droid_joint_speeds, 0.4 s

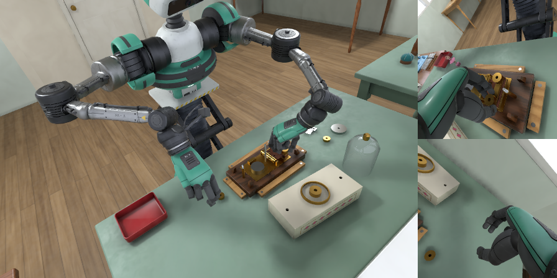R joints 113 64 -105 105 68 -59 49, 577 -270 149, 0 -1 -100, 100 0 0, 38, tips 15 20 124, 23 74 125, 6 73 125, -10 40 66, -21 39 59. L joints 91 16 -90 49 122 -92 -103, 544 56 66, -1 0 -100, 71 70 0, 20, tips 14 -27 125, 24 -61 126, 6 -62 126, -10 -40 66, -21 -39 59. Torso joints 220. Base. Camera 966 -426 674, -68 35 -64, 56 81 -16

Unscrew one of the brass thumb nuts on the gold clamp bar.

[0.00, 0.00, 0.00, 0.00, 0.00, -0.01, 0.01, 0.60, 0.000, 0.000, 0.000, 0.000, 0.000, 0.000, 0.000, 0.000, 0.000, 0.000, 0.000, 0.000, 0.000, 0.000, 0.000, -0.04, 0.38, 0.06, 0.56, -0.05, 0.55, 0.79, 0.98, 0.003, -0.033, -0.009, -0.004, 0.011, -0.007, -0.002, 0.007, -0.006, 0.000, 0.000, -0.008, 0.002, 0.000, -0.005, 0.000, 0.000, 0.000, 0.000]
